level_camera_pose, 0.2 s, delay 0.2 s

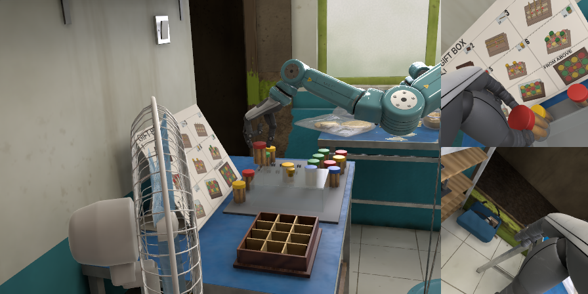R 680 431 1720, 5 100 -3, -91 6 41, 96, tips 15 -12 123, 21 106 124, 4 106 125. L 90 334 1173, -1 100 0, 100 1 -10, 20, tips 15 -22 124, 16 -71 125, 7 -44 65. Base. Camera 1300, -2 28 96, 100 6 0
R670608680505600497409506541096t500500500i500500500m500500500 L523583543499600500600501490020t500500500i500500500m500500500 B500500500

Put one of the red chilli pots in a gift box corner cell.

L522584517500600500600500491005t500489498i501509498m500499498
